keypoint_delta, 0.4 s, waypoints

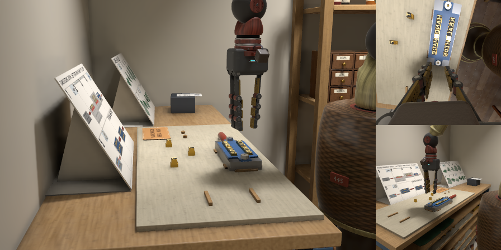R 143 218 998, -1 100 -1, 95 1 32, 33. Base. Camera 1197, 0 22 97, 100 1 0

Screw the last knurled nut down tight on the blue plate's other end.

R498468505457499485546499515 B500500500
